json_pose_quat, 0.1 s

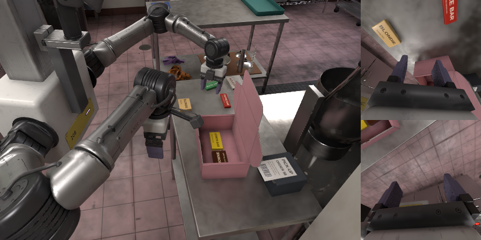R 413 -153 274, 0 0 -100, 0 -100 0, 94. L 539 285 138, -4 -13 -99, 95 -31 0, 57. Base. Camera 530 -600 778, -10 72 -69, 99 14 0
{"right": {"position": [0.413, -0.153, 0.274], "rotation": [0.002, -1.000, -0.001, -0.002], "gripper": 0.094}, "left": {"position": [0.539, 0.285, 0.138], "rotation": [0.040, 0.806, 0.587, -0.055], "gripper": 0.057}, "base": [0.000, 0.000, 0.000]}

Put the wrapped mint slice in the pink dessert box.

{"right": {"rotation": [0.001, -1.000, -0.001, -0.002]}, "left": {"position": [0.535, 0.346, 0.137], "rotation": [0.044, 0.854, 0.512, -0.076]}}
